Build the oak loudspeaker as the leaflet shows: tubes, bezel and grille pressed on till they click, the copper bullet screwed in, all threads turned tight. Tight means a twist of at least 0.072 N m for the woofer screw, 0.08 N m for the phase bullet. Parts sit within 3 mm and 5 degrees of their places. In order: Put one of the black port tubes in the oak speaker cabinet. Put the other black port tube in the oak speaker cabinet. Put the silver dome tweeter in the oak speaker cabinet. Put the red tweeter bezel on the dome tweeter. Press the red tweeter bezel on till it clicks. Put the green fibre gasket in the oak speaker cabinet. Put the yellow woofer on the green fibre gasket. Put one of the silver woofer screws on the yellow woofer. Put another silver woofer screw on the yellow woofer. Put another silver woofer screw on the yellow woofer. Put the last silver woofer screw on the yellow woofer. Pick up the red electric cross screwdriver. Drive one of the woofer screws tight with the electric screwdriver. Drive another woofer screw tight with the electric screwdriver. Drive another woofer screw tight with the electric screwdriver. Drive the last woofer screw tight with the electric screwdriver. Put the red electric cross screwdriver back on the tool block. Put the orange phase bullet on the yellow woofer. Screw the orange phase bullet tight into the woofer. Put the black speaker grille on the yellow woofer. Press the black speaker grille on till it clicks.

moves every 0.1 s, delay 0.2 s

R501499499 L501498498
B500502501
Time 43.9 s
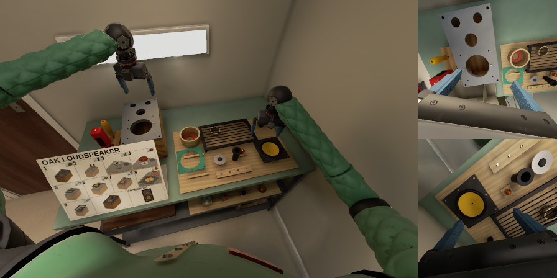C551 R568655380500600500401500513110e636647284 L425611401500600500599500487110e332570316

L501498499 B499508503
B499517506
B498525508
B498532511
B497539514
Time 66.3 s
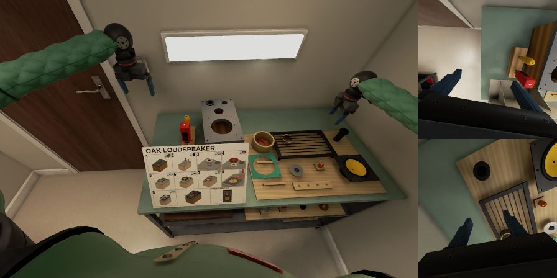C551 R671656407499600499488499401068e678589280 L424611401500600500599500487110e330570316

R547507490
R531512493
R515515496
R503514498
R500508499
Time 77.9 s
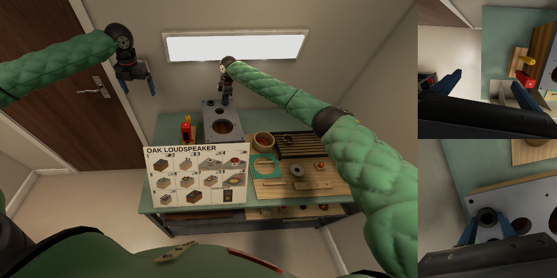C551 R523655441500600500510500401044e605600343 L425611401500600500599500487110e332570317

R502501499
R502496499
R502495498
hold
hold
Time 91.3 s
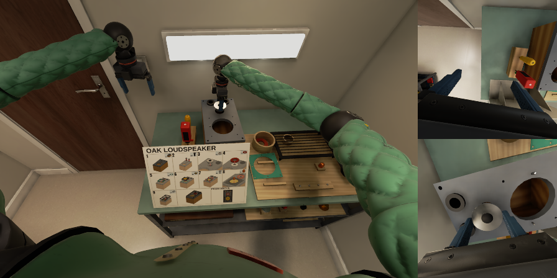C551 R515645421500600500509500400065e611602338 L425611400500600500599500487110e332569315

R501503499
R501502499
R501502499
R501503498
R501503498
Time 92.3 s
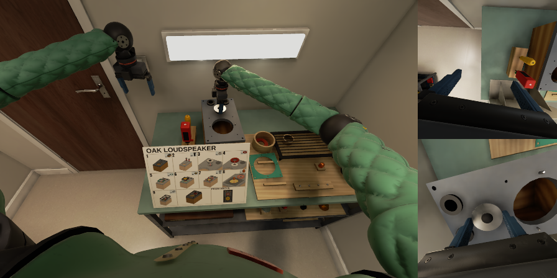C551 R515651421499600501510501400065e611604337 L425611400500600500599500487110e332569315

R501503498
R501503499
R501503499
hold
hold
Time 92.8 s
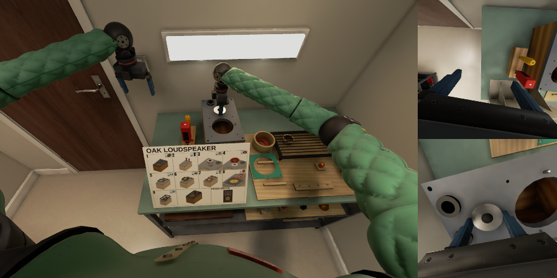C551 R515654421499600501510501400065e611606337 L425611400500600500599500487110e332569315

R501497499
hold
hold
hold
R501498498500500500512
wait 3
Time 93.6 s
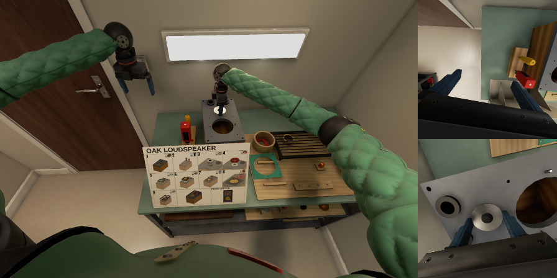C551 R515654421499600500510501400075e611606337 L425611400500600500599500487110e332569315

R501499499
hold
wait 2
R501488498
R505479496
R519477490500502500500
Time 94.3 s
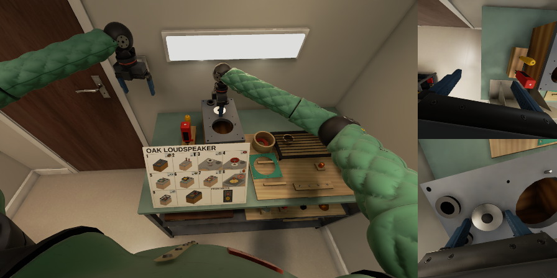C551 R515653421499600500510500400077e611605337 L425611400500600500599500487110e332569315

R535483484500503500500
R546490480500504500500
R548498478500505500500
R548505477500506500500
R547508478499505500460
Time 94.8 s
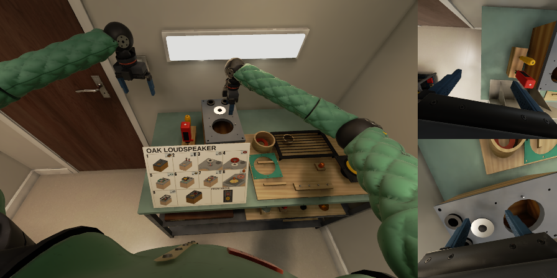C551 R532646413499600501504501400077e627604329 L425610400500600500599500487110e332569315

R545513479499505500460e531503476
R545516479499506499460
R545520479500506499460
R545523479500506500460
R543526480500505500469
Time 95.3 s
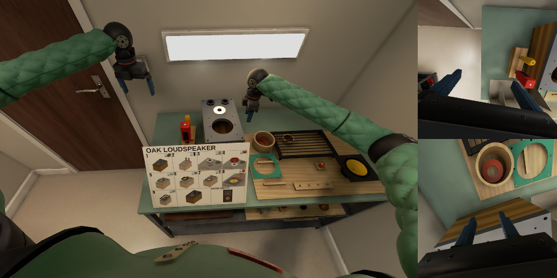C551 R558655402500600501493501400021e646606314 L425610400500600500599500487110e331569315

R541527481499505500500
R535529484500504500500
R529529487500503500500
R517525492
R507519496
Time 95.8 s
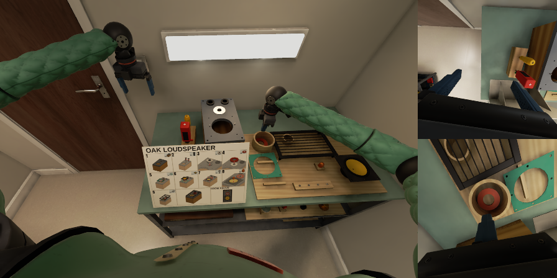C551 R575669395500600500486500401000e658610298 L424610401500600500599500487110e331569316

R501514498
R501508499
R501503499
hold
hold
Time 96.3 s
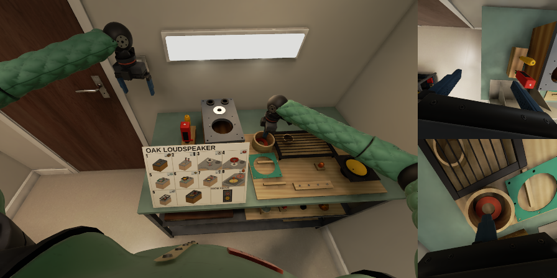C551 R577676394500600500485500401000e658612296 L424611401500600500599500487110e331569316

hold
hold
hold
R499499500
hold
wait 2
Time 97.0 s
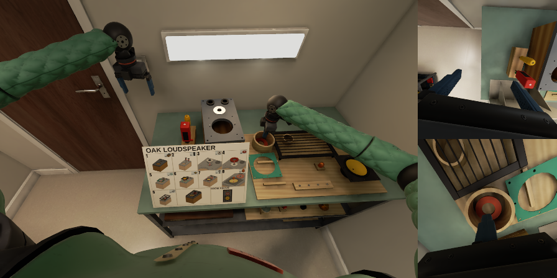C551 R576676394500600500485500401000e658612297 L424610401500600500599500487110e331569316

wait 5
R499508498
R497517497
R497523497
R500524498e491508504
R501523499
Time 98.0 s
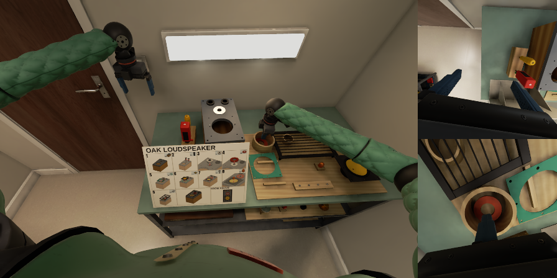C551 R575682394500600500486500401000e656615297 L424610401500600500599500487110e331569316

R501518499
R501512499
R501507499500500500527
hold
R500500499500499500500
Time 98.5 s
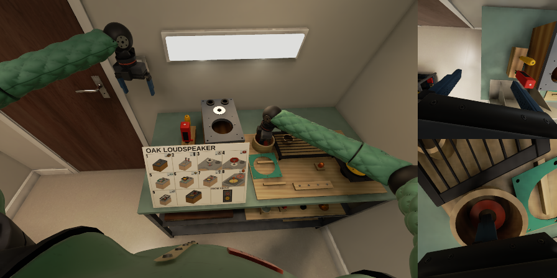C551 R575692394500600500486500401010e655617296 L424611401500600500599500487110e331569316

R501499499
hold
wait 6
R501499498
hold
hold
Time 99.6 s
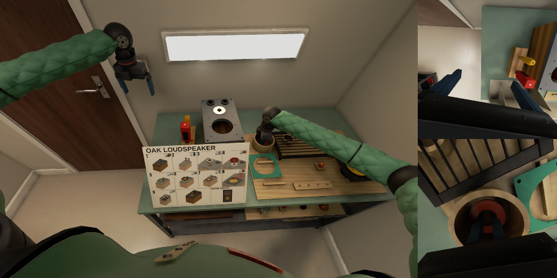C551 R575692394500600500486500401018e655617296 L424611401500600500599500487110e331569316

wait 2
R500488499
R500475499
R501460499
R500451500
R492449503500499500500
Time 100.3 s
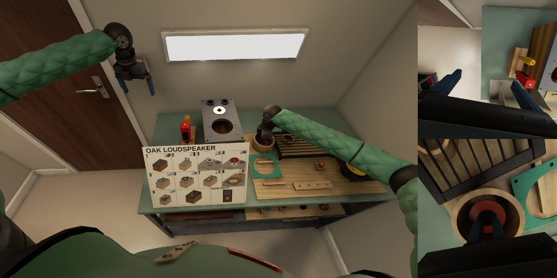C551 R575685393500600500486500401018e656614296 L424611400500600500599500487110e331569315

R483450507500498500500
R475452512500497500500
R470455514500496500500e479487533
R465460515500495500500
R464463516500495500500
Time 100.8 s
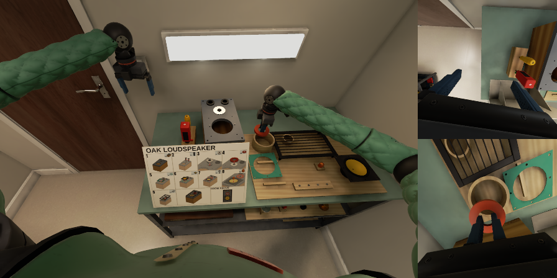C551 R567660397500600500490500401018e653607306 L424611401500600500599500487110e331570316

R459468517500494500500
R457474519500494500500
R454480520500495500500
R454485521500495500500
R452490521500495500500
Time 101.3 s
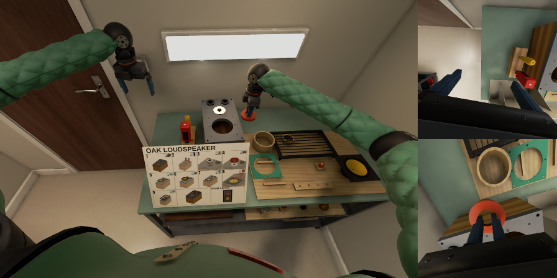C551 R546644407500600500500500400018e637602324 L425611400500600500599500487110e331569315

R452493522500495500500
R455499520501495500500e453495528
R460503518501496500500
R472508512
R484513506
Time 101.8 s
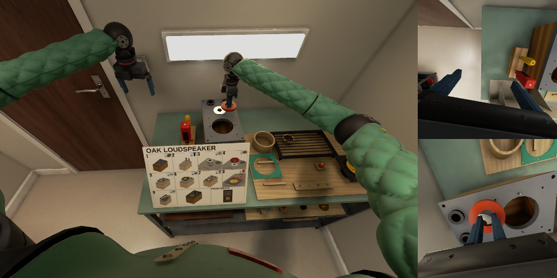C551 R522641418501600499509499400018e615600337 L425611400500600500599500487110e332569315

R495512502
R499508499
hold
hold
hold
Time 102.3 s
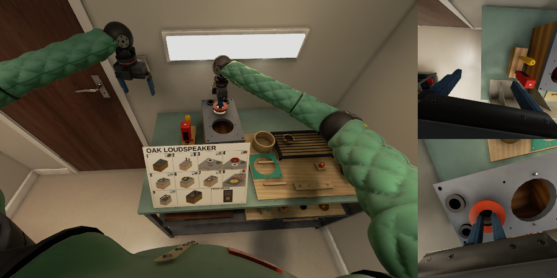C551 R515647421501600500509499400018e611602338 L425610400500600500599500487110e332569315

hold
hold
hold
R502498499
hold
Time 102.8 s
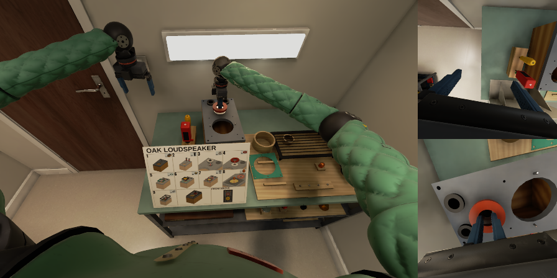C551 R515647421501600500509500400018e611602338 L425611400500600500599500487110e332569315

hold
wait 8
R501499498500500501500
R501501498
R501502499
R500502499499500501500
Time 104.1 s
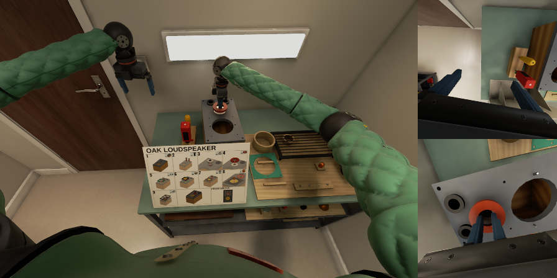C551 R515647421500600500509500400018e611603338 L425610400500600500599500487110e332569315

R500503499
R501504498
R501503498
R501503499
R501504499
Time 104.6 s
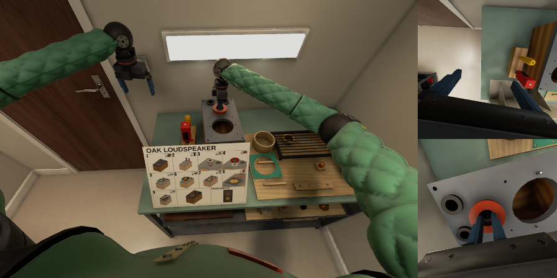C551 R515650421499600499509499400018e611604338 L425610400500600500599500487110e332569315

R501504499
R501502498
hold
hold
hold
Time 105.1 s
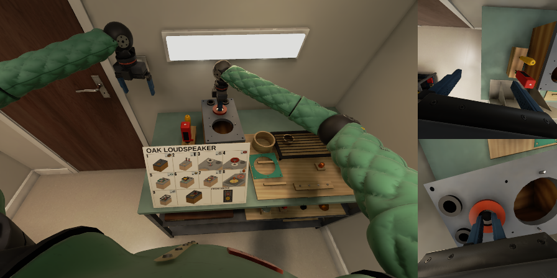C551 R515651421499600499509499400018e611605337 L425610400500600500599500487110e332569315

R501501499500500500491
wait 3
R501499498
R501496498
R501493498500500500538
R501492498
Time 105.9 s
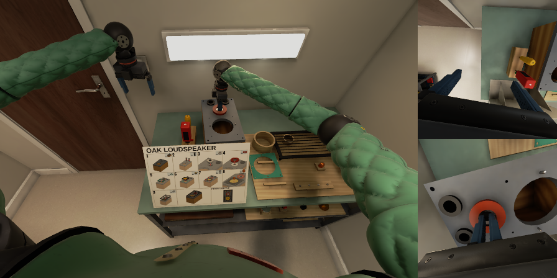C551 R515651421499600499509499400009e611604337 L425611400500600500599500487110e332569315

hold
hold
hold
hold
R501500499
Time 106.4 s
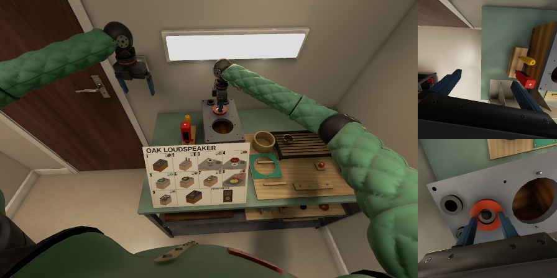C551 R515650421499600499509499400047e611604338 L425610400500600500599500487110e332569315

R501503499
R501507499
R501508499
R501510499
R501513499
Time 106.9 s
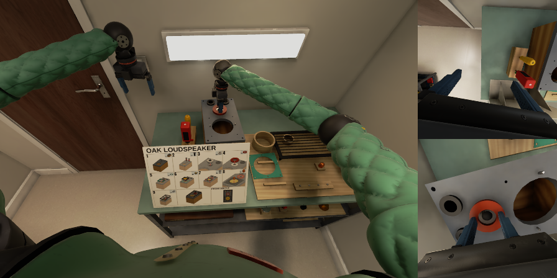C551 R515651422499600499509500400047e611605338 L425610400500600500599500487110e332569316

R501514499
R501515498
R501516498
hold
hold
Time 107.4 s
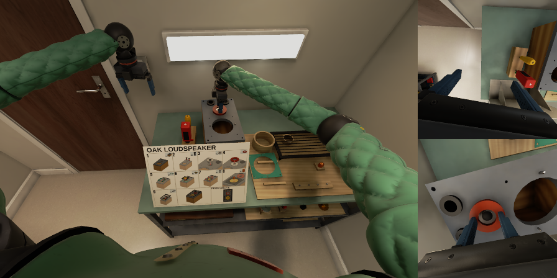C551 R515651423500600500509500400047e610605339 L425611401500600500599500487110e332570317

R501504498
R503493495
R514486481
R526482465e532497486
R534487454
R536493450500501500500
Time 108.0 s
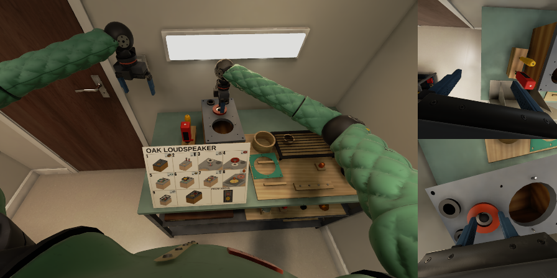C552 R520647414499600499509499400047e619604333 L425611400500600500599500487110e332569314

R535499451
R535501454500501499486
R536503454
R536502454
R535502453499501500500
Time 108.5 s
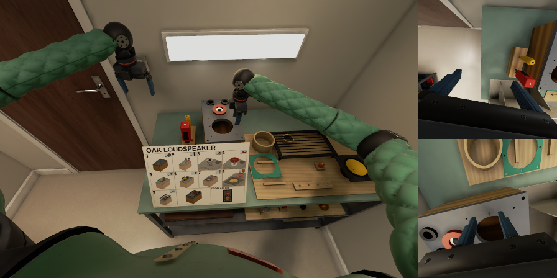C551 R538647391500600501508501400044e641606318 L425610401500600500599500487110e332569316

R536502451
R535507453
R535514454
R532523458499501499500
R530528461
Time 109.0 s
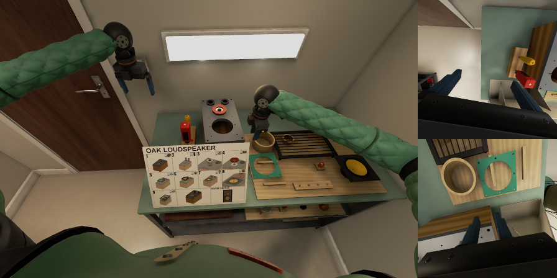C551 R556651367500600500507500400033e661607297 L425610400500600500599500487110e331569316

R529532462500501499500
R529534462
R526534465500501500500e519498465
R524534469
R515528480
